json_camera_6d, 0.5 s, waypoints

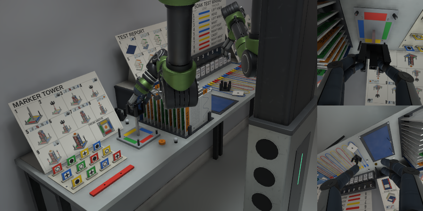R 356 -251 1534, -9 76 65, -86 27 -43, 49, tips 0 -34 145, 12 33 146, -12 33 146. L -93 -1 1342, -30 66 69, -67 36 -64, 27, tips 0 22 145, 12 -22 146, -12 -22 147. Base. Camera 715, -6 -90 -43
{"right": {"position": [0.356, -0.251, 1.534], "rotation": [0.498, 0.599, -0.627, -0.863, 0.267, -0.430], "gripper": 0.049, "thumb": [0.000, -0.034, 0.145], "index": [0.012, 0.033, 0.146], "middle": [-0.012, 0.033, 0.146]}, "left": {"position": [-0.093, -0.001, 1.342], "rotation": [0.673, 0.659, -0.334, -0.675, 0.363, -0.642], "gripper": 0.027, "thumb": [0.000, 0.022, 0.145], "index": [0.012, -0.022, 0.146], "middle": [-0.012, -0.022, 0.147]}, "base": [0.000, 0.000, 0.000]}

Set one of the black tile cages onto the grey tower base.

{"right": {"position": [0.356, -0.251, 1.534], "rotation": [0.498, 0.599, -0.627, -0.863, 0.267, -0.430], "gripper": 0.049, "thumb": [0.000, -0.034, 0.145], "index": [0.012, 0.032, 0.146], "middle": [-0.012, 0.032, 0.146]}, "left": {"position": [-0.090, 0.047, 1.364], "rotation": [0.680, 0.652, -0.337, -0.669, 0.363, -0.649], "gripper": 0.013, "thumb": [0.000, 0.016, 0.143], "index": [0.012, -0.017, 0.145], "middle": [-0.012, -0.015, 0.145]}, "base": [0.000, 0.000, 0.000]}
